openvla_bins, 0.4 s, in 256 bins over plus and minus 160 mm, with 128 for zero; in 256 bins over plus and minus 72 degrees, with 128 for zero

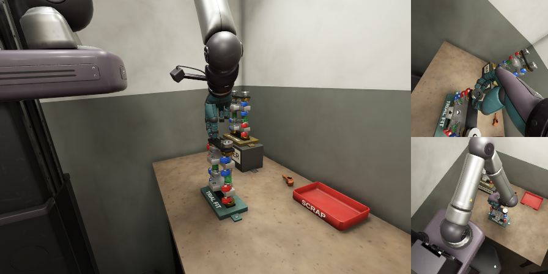R 24 -13 559, 6 95 30, -9 -30 95, 24, tips 15 27 124, 24 66 125, 6 66 125, -9 40 59, -21 40 54. Base. Camera 372, -6 -95 -30

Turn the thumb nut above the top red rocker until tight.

128 128 128 133 198 151 25 128 128 128 128 128 128 128 128 128 128 128 127 128 128 127 128 128 128
